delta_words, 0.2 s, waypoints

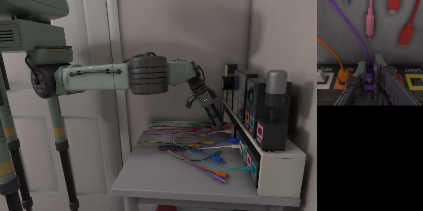R 240 301 821, 47 88 -5, 11 0 99, 10. Base. Camera 350, -1 26 97, 100 4 0

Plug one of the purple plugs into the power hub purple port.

R right 7 tipaway 0 close 10 B500500500
